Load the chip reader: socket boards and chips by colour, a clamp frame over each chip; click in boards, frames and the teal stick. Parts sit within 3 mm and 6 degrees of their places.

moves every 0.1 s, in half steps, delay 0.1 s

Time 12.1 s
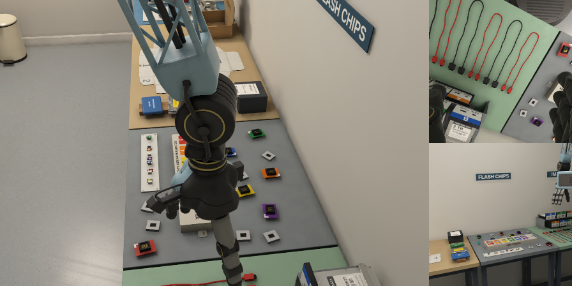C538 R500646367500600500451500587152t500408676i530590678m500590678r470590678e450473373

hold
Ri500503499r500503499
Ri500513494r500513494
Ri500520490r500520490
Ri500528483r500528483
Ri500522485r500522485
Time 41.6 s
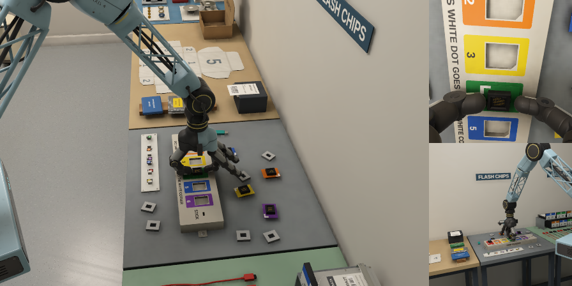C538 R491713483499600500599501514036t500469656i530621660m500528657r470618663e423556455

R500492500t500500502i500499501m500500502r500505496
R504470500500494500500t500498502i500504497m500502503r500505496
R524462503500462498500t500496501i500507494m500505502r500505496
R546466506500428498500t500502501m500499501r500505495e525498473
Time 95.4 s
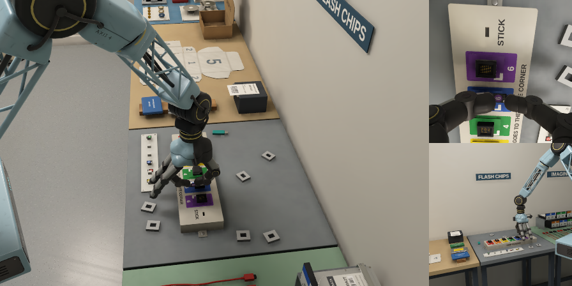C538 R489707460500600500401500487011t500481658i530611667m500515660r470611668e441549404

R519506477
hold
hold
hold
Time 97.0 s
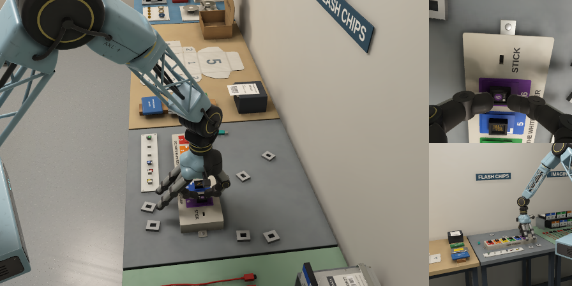C538 R494710454500600500401500487017t500479658i530620661m500519660r470619662e444551402

R481492513i500502498r500503497
R459488526i500503497r500505496
R426488547
R401494565i500505496
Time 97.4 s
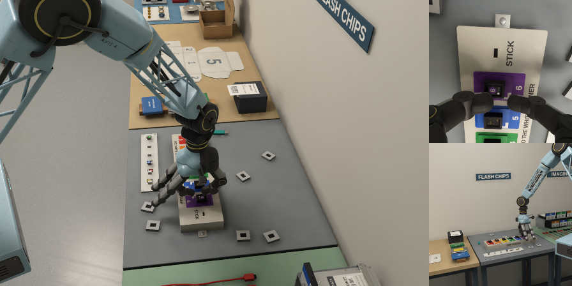C538 R489709458500600500401500487017t500479658i530621660m500519660r470622660e440549405

R387500573
R387504571i500503497
R393512565
R405520560
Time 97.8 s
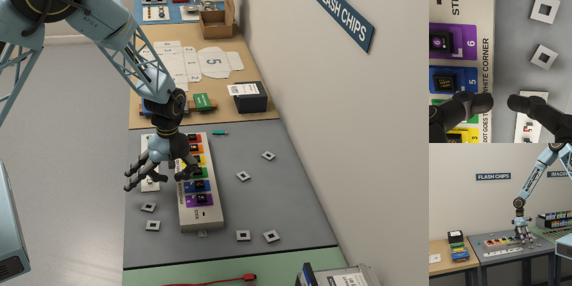C538 R466709473500600500401500487017t500479658i530625657m500519660r470625657e432545417

R430526545
R457528528
R482520511
R494508504
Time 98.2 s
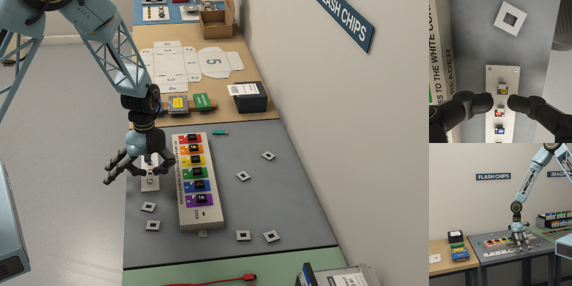C538 R454714480500600499401500487017t500479658i530625657m500519660r470625657e430546425

hold
hold
R500510500
R500522500
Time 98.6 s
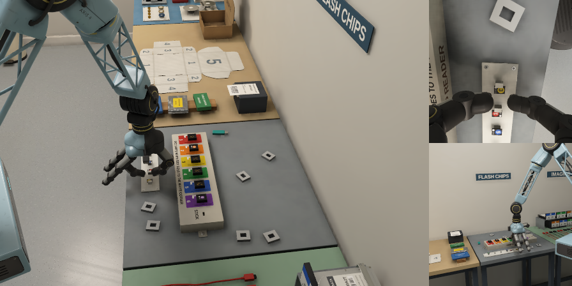C538 R453715481500600500401500487017t500479658i530625657m500519660r470625657e431547426

R500528500
R500524500
R500518498
R500510500t500502500m500498500
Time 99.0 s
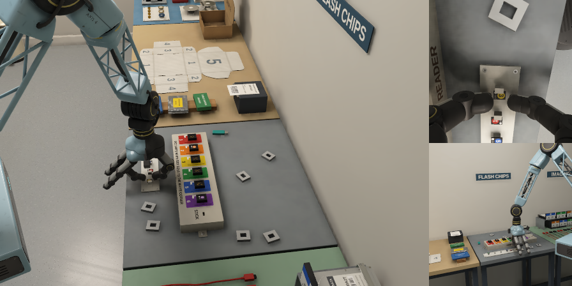C538 R453720481500600500401500487017t500479658i530625657m500519660r470625657e433550429

R500504500t500505500m500495500
R500502500m500495500
Rt500504500m500495500
Rt500499500m500499500
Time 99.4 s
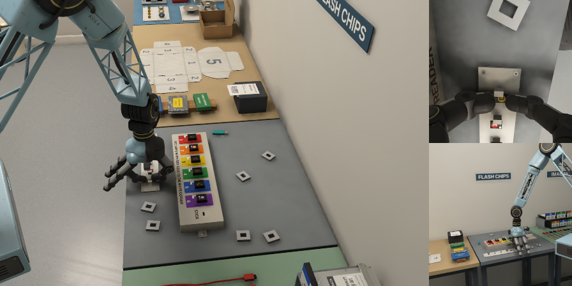C538 R453721481500600500401500487011t500482658i530625657m500516660r470625657e434550430

Rt500500499i500496503m500497498r500498502
Ri500493506r500495504
R502498500t500502499i500493506m500496498r500494505
R502478500500506500500i500494505r500495504
R506458504500516500500i500492506m500497499r500493505
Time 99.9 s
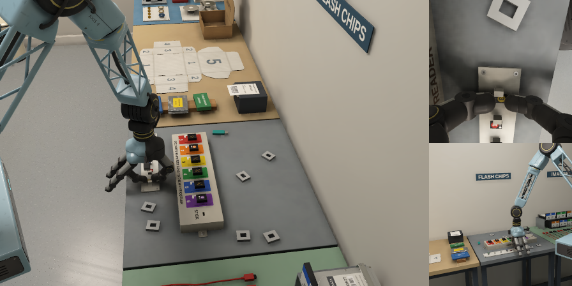C538 R453720481500600500401500487011t500481658i530618662m500515660r470620661e433549429

R518448507500546500500
R531456515500574500500i500495503r500494504
R537468518500588500500
R537476518500592500500i500499501r500497502
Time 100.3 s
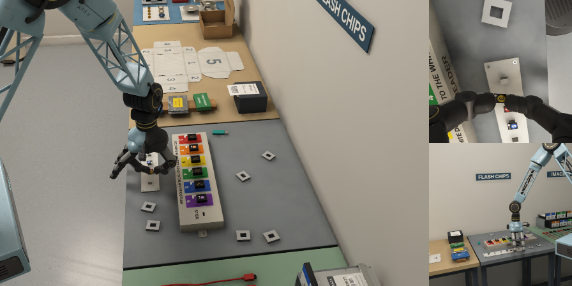C538 R457711483500600500403500525011t500481658i530611667m500515660r470613666e427545428

R537480516500592500500e473496531
R537484516500592500500e475500533
R535488516498592500500
R537490516498590500500
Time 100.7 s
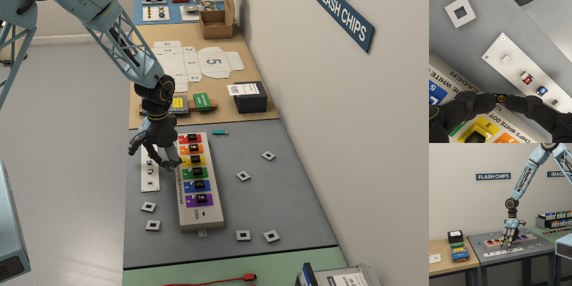C538 R464707486500600500433500574011t500481658i530611668m500515660r470611667e423544432

R539492516500590498500
R537494516500592498500
R537494516500592500500
R537494516500592500500
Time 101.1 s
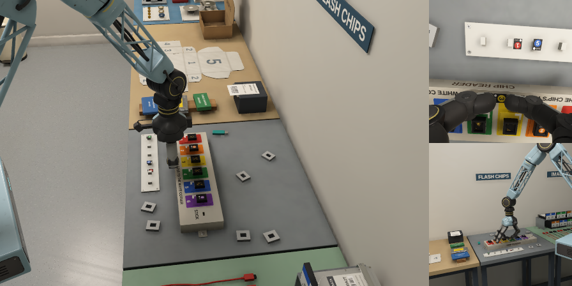C538 R473705490500600500502500600011t500481658i530611668m500515660r470611667e420547441

R537496516500592500500
R537498516500592498500
R537500516500592498500
R537502516500590500500
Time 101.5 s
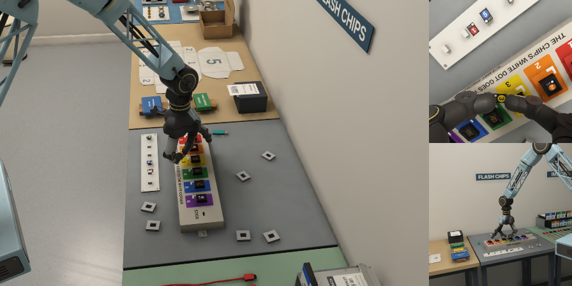C538 R480705493500600500557500582011t500482658i530611668m500515660r470611667e419549447

R535506516500586500500
R533508515500578500500
R523512511500560498500
R516512507500542498500
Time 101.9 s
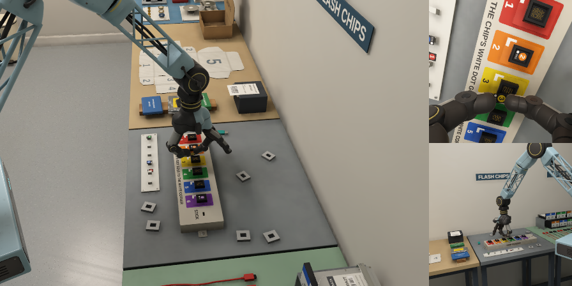C538 R487706497499600500594501533011t500482658i530611668m500515660r470611667e418554455

R508508504500522498500
hold
R500500498
hold
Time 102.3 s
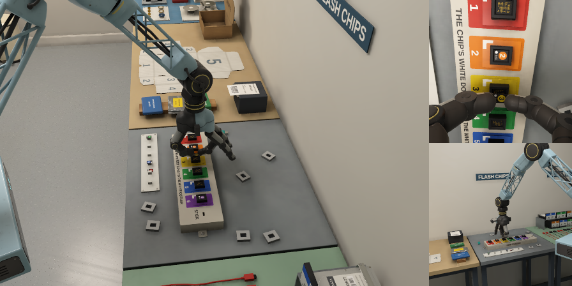C538 R489707498500600500599500514011t500482658i530611668m500515660r470611667e418556459

R500500500500500500500
hold
R500504500
R498512498
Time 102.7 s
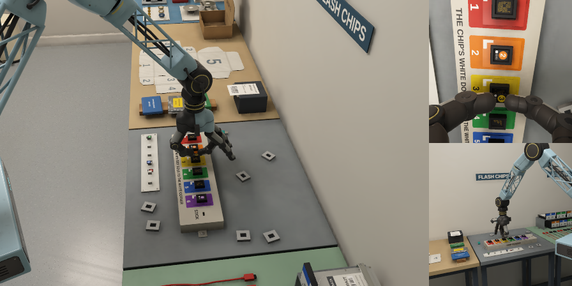C538 R489707498500600500599500514011t500482658i530611668m500515660r470611667e418556459

R498516500500502502500t500501499m500498499
R498512500t500499500m500499500
Rm500501500
Rt500499500
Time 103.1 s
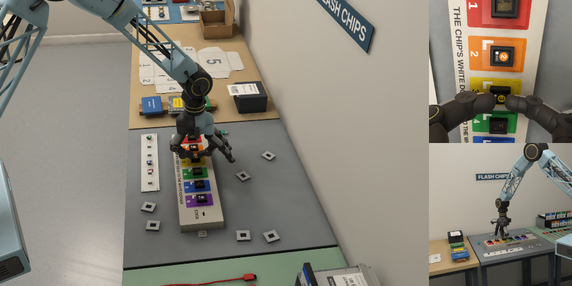C538 R489710498499600500599501513011t500481658i530611668m500515660r470611667e419557459

Rt500498500i500503498m500504500r500503498
Ri500508494r500508494
Ri500510492r500511492
Ri500509492r500509493
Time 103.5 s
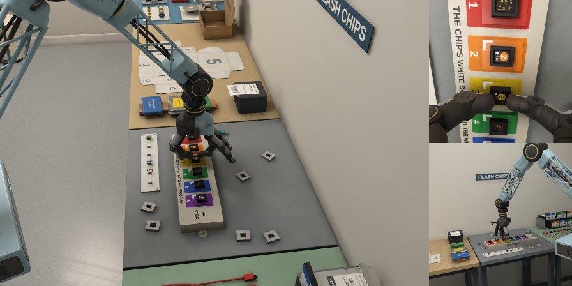C538 R489710498499600500599501513015t500480658i530614666m500518660r470614665e419557459

Ri500507494r500506495
R498494500500492500500
R492486498500476500500r500502498
R482482497502454500500
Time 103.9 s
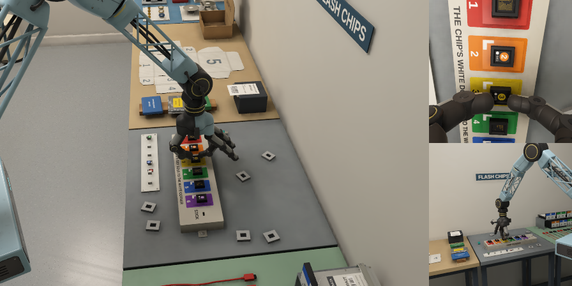C538 R488709498500600500599501517017t500479658i530624657m500519660r470623658e419556458

R472486495502430500500r500501499
R466490496500416500500e499478468
R462494494500410500500e499480470
R462496496500408500500e503482468
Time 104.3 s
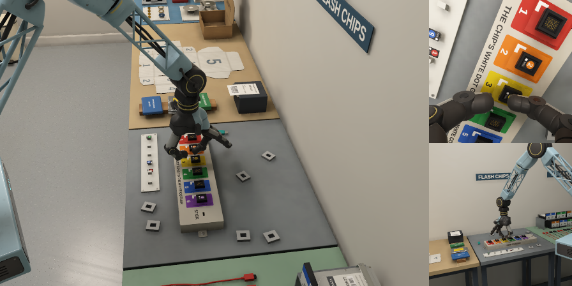C538 R484707497500600500582500557017t500479658i530624657m500519660r470624657e419553453

R464498494500408500500
R464498496500410500500
R464498496500410500500
R464502494500410500500
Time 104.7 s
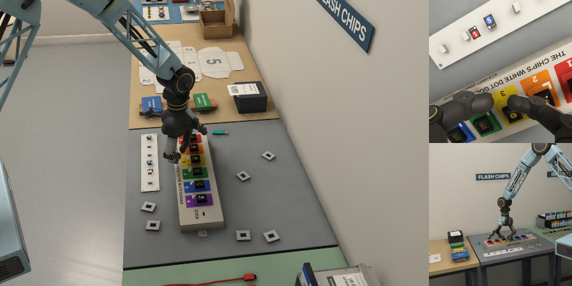C538 R476706496500600500530500595017t500479658i530624657m500519660r470624657e420549446

R464502494500410502500
R462502494500410502500
R464504496500410500500
R462506496500410500500
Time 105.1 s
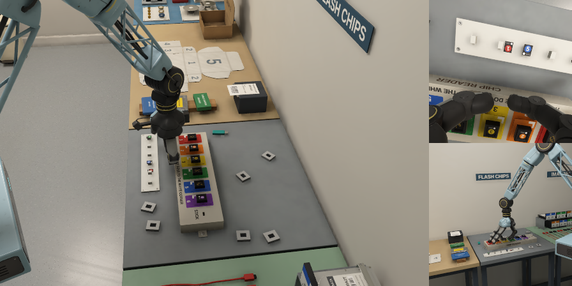C538 R467707495500600500457500590017t500479658i530624657m500519660r470624657e423547438

R462506496500410500500
R464508494500410500500
R464510496500410500500
R464514496500412502500
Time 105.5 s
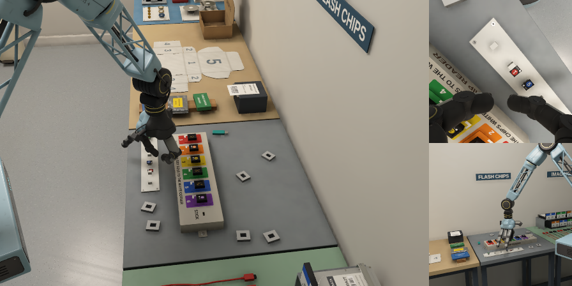C538 R459708494501600500411501545017t500479658i530624657m500519660r470624657e426546433

R466518496500418500500
R472522495500432500500
R480524499500452500500
R488520499500472502500
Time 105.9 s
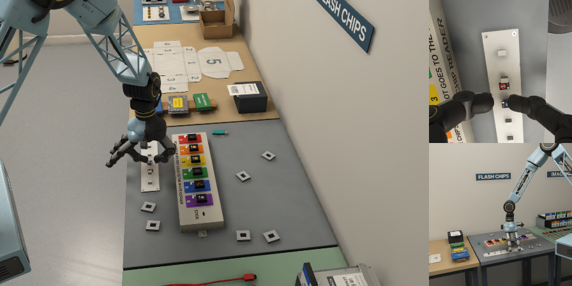C538 R453712493501600500400501492017t500479658i530624657m500519660r470624657e430549431

R496512498500488500500
R500504500500498500500
hold
hold
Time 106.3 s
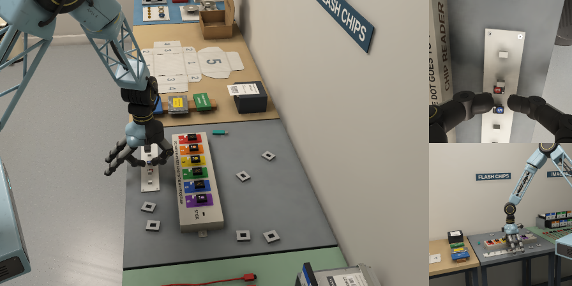C538 R452715493500600500401500483017t500479658i530624657m500519660r470624657e432550432

hold
R500510498
R500520498
R500526498
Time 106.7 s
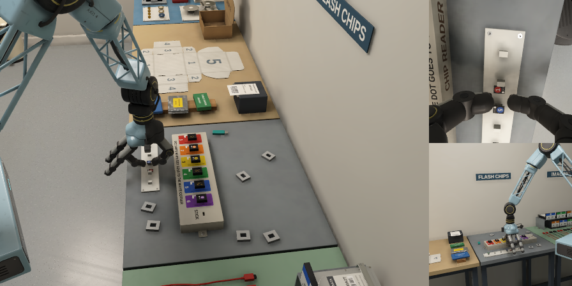C538 R452716493500600500401500484017t500479658i530624657m500519660r470624657e432551433

R500524500e505512522
R500518500
R500510500t500502500m500498500
R500504500t500505500m500495500
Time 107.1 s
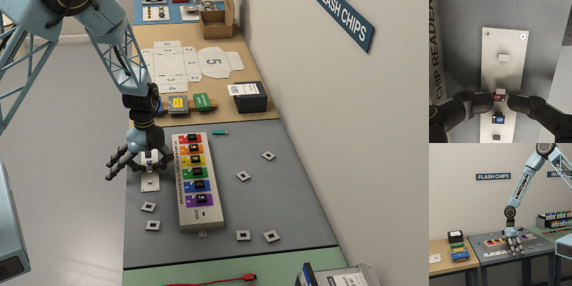C538 R452720493500600500401500484017t500479658i530624657m500519660r470624657e433552436

R500502500m500495500
Rt500504500m500495500
Rt500499499m500499499
Rt500500499i500496504m500497498r500497503
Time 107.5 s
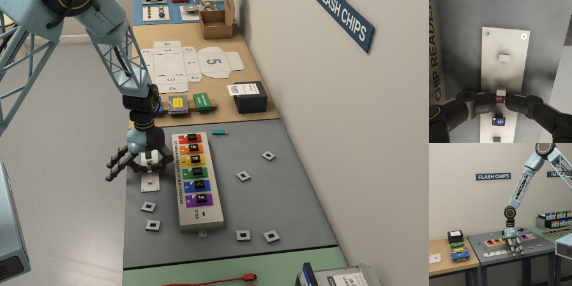C538 R452721493500600500401500484011t500482658i530624657m500516661r470624657e434553436

Ri500493506r500495504
R500498500t500502499i500493506m500496499r500494505
R502480502m500497499r500493506
R508458508i500495503r500494504
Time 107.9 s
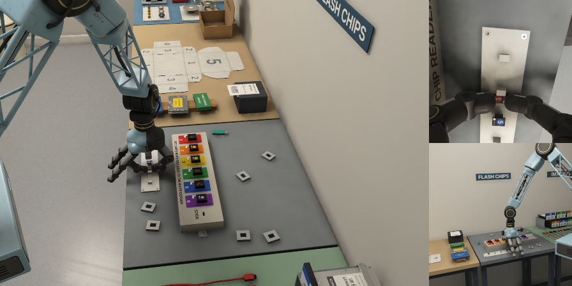C538 R452721493500600500401500484011t500481658i530618663m500515660r470619661e433552435

R529444529500502500500i500496503r500493505
R550448552i500496503
R567460569i500496503r500497502
R573472575500502500500
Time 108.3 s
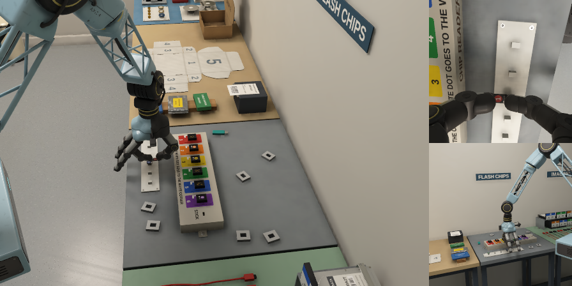C538 R459710500500600500401500485011t500481658i530613666m500515660r470612666e434552433

R576482577
R576490579
R571496573
R565500565502502500500
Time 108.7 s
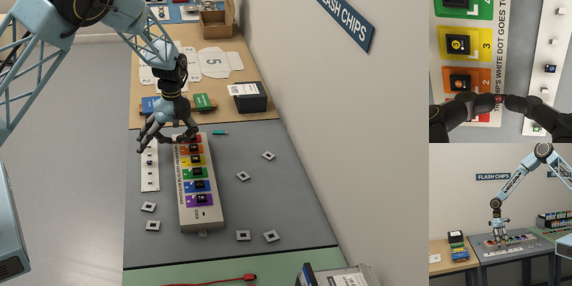C538 R473707514500600499401500485011t500481658i530611668m500515660r470611667e440558437

R550504552
R536508536
R517506519
hold
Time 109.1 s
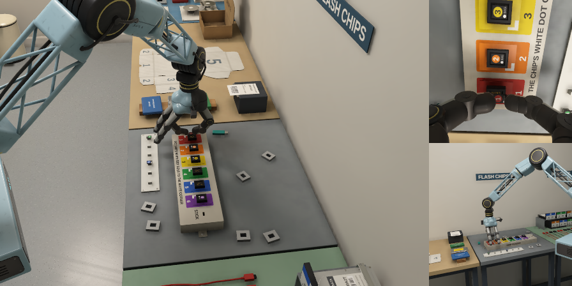C538 R484707525499600500401499486011t500481658i530611668m500515660r470611667e447567442

R500500498500500498500
hold
hold
R500508498
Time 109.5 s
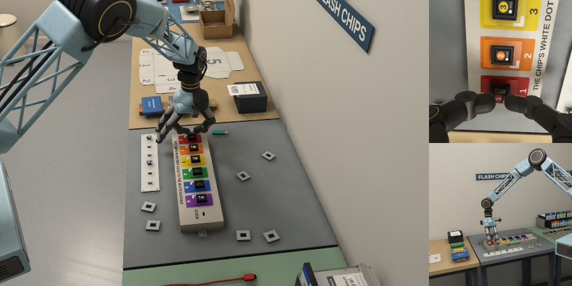C538 R485708526500600500401500486011t500481658i530611668m500515660r470611667e447568443

R500514498
R500516500t500501500m500499500
R500508500t500499500m500501500
hold
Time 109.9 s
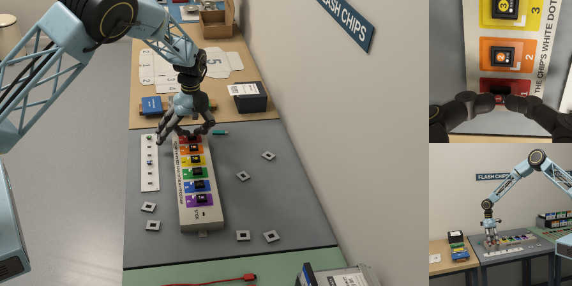C538 R485710526500600500401500486011t500481658i530611668m500515660r470611667e447569444

Rt500498500m500502500
Rt500497500i500506496m500503500r500506496
Rt500498500i500510493r500510493
Ri500510492r500510493
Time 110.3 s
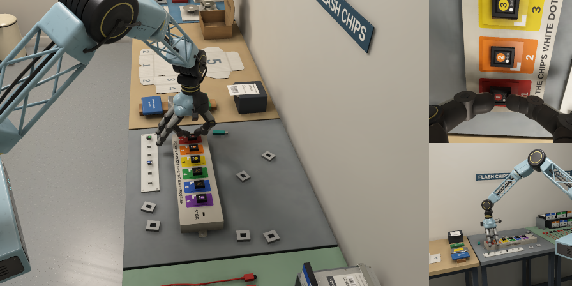C538 R485710526500600500401500486014t500480658i530612667m500517660r470612667e447569444

Ri500508493r500508494
R498498500r500505496
R484490503498500500500
R464480508494500498500r500501499
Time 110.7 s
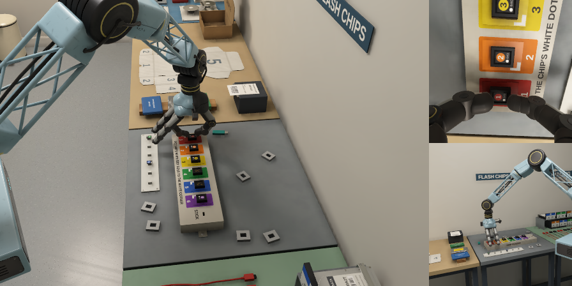C538 R484710526500600500401500486017t500479658i530623658m500519660r470624658e447568444

R433480515490500498500i500501499
R405488522486500499500
R393496525484500497500
R391500525482500497500r500502498
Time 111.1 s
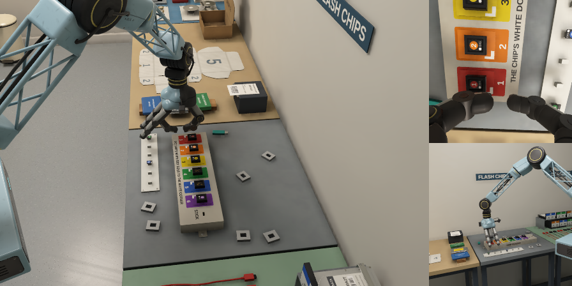C538 R472707528501600494401500486017t500479658i530624657m500519660r470623658e440565449

R399508523482500499500
R411516518484500499500
R435524513490500498500
R458524508494500500500
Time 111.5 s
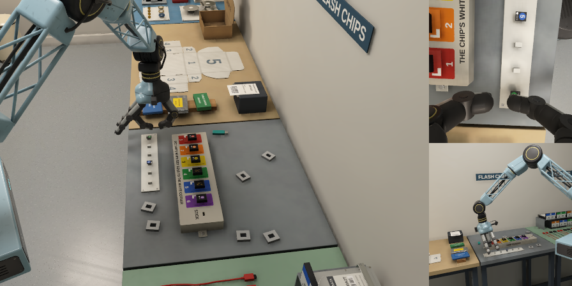C538 R449709533503598481401500486017t500479658i530624657m500519660r470623659e429565462

R482516503r500503497
hold
R500500500
hold
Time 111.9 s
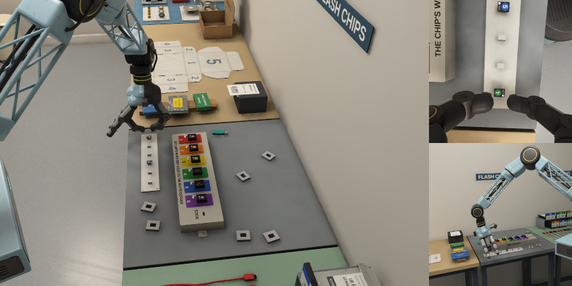C538 R446711534503598479401500486017t500479658i530624657m500519660r470623659e429567464

hold
hold
R500510500
R500520500
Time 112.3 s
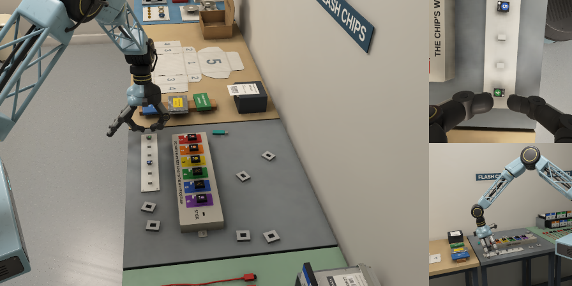C538 R446712534503598479401500486017t500479658i530624657m500519660r470622659e429567464

R500528500
R500526500
R500518500
R500508500t500502500m500498500r500502498
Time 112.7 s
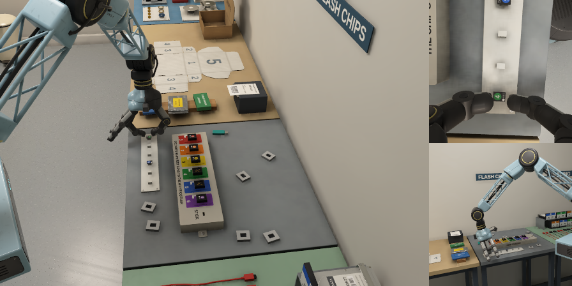C538 R446717534503598479401500486017t500479658i530624657m500519660r470622659e430570466

R500504500t500505500m500495500
Rm500495500
R500502500t500504500m500495500
Rt500499500m500498499
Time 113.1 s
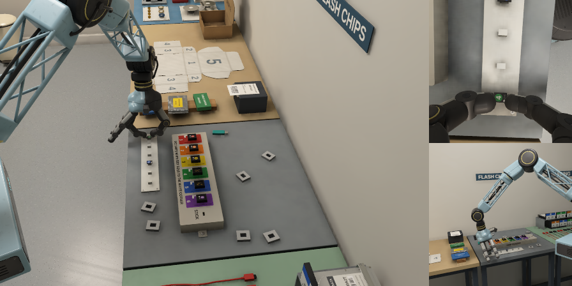C538 R446718534503598479401500486010t500482658i530624657m500516661r470621660e430570466

Rt500500498i500496503m500496497r500501499
Rt500501498i500493506r500499501
R500496498t500503498m500496498r500498502
R504478494t500503499i500494505r500498502
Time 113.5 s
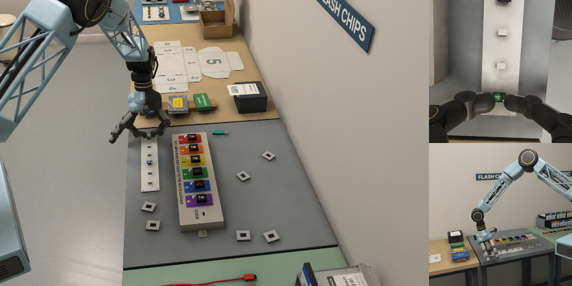C538 R446718534503598479401500486011t500481658i530620661m500515660r470620661e430570466

R513458485502500500500i500493505r500498502
R538452456506500500500i500494505
R565458427508500502500
R580470410510500502500
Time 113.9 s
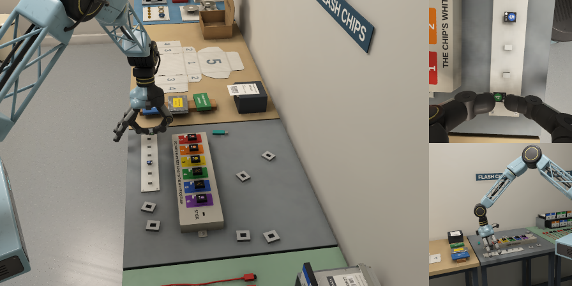C538 R451711528503598482401501486011t500481658i530613666m500515660r470617663e430565460

R582478406510500502500i500501499r500499500e520462417
R580486406510500502500e520468419
R582490406510500502500r500498502
R582494406510500502500i500499500r500495504
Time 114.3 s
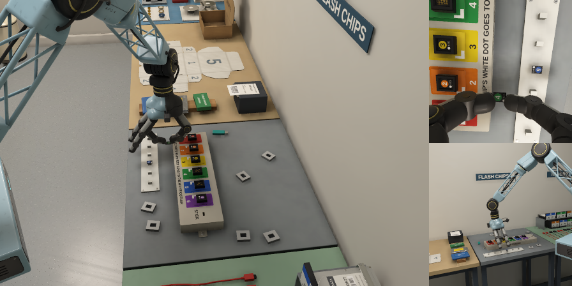C538 R468706509502599489401500486010t500481658i530613666m500515660r470616664e434557443

R580498408510500502500
R576500414510500502500i500497502r500499501
R570504421510500502500
R555506437508500502500
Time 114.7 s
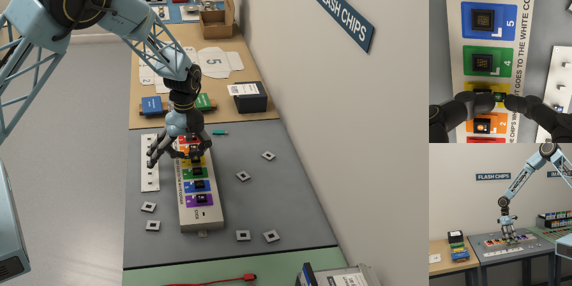C538 R484706491501600497401500486010t500481658i530611667m500515660r470613667e440554426

R536508456r500503498
R519506477
hold
hold
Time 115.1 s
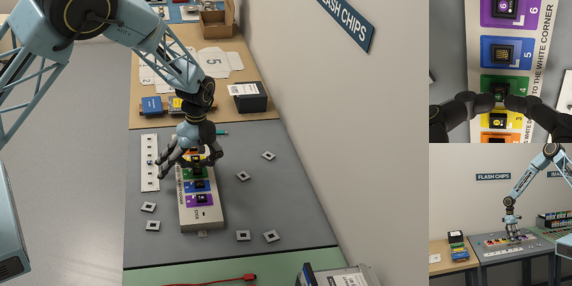C538 R490707483500600500401500486010t500481658i530610668m500515660r470615665e445555418

hold
R498508500
R498516500t500502499m500497499r500501499
R498516500t500501500m500499500
R500510502t500499500m500501500r500501500
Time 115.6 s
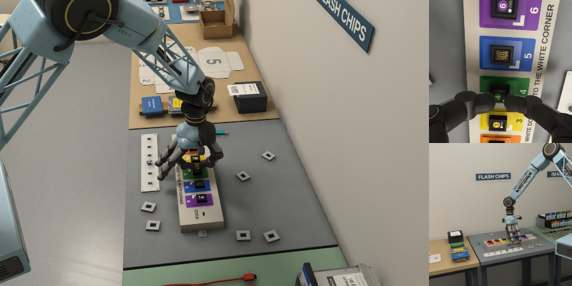C538 R490709483500600499401500486010t500481658i530610668m500515660r470614666e445556419

hold
Rt500498500m500502500
Rt500497500i500506496m500504500r500505496
Rt500498500i500510493r500507494
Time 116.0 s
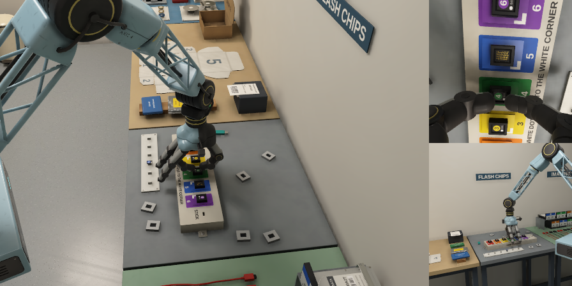C538 R490710483500600499401500486013t500480658i530610668m500516661r470615665e446556419

Ri500511492r500507494
Ri500508493r500506495
R496498500
R482488507498500500500i500504497
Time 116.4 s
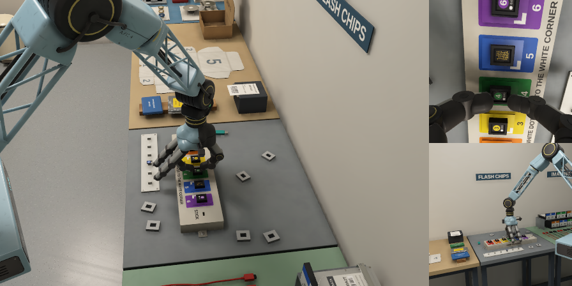C538 R490710483500600499401500486017t500478658i530621660m500519661r470623658e446556419

R463480516496500498500r500501499
R431480531490500498500
R406486542486500499500
R390496549482502499500
